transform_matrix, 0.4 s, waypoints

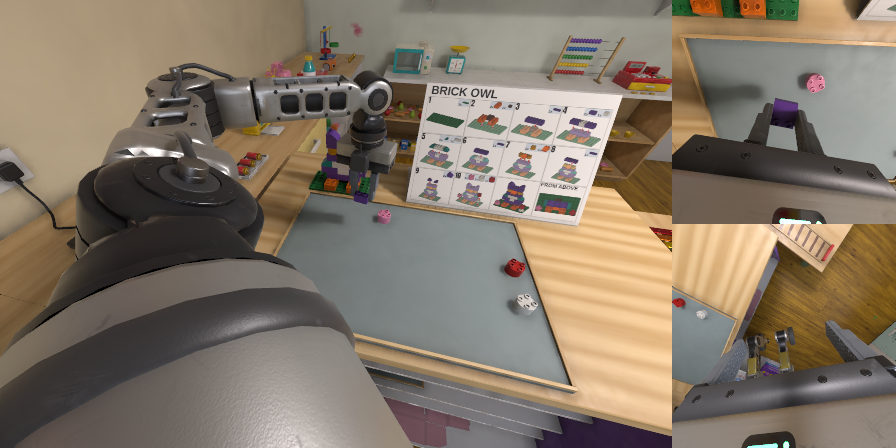R 495 -220 339, 0 0 -100, 0 -100 0, 110. L 376 463 102, 0 0 -100, 57 -82 0, 31. Base. Head 60 43. Camera 81 72 456, 36 63 -68, 87 -50 0
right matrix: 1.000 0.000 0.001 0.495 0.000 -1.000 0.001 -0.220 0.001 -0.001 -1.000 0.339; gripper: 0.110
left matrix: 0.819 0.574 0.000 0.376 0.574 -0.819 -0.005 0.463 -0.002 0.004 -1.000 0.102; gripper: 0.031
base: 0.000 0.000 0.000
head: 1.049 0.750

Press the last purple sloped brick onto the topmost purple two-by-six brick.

right matrix: 1.000 0.000 0.000 0.495 0.000 -1.000 0.001 -0.219 0.000 -0.001 -1.000 0.339
left matrix: 0.347 0.938 -0.002 0.401 0.938 -0.347 0.003 0.506 0.002 -0.003 -1.000 0.142; gripper: 0.000
